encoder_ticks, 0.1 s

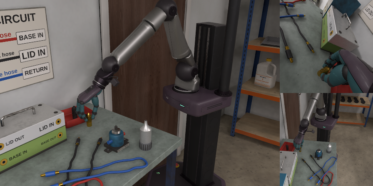R joints -6 28 -5 99 -5 16 10, 620 23 60, 0 -1 -100, 100 -6 0, 15, tips 15 32 124, 21 63 126, 4 62 125, -13 57 121, -28 59 109. Torso joints 614. Base. Camera 1002 992 582, -51 -78 -37, -84 55 0
1983,2368,1993,3173,1991,2233,2161,15,15,32,124,21,63,126,4,62,125,-13,57,121,-28,59,109,614,0,0,2048

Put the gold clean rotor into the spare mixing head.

1998,2308,2020,3141,2002,2320,2134,0,17,46,120,21,54,123,5,58,124,-13,57,121,-28,59,109,614,0,0,2048
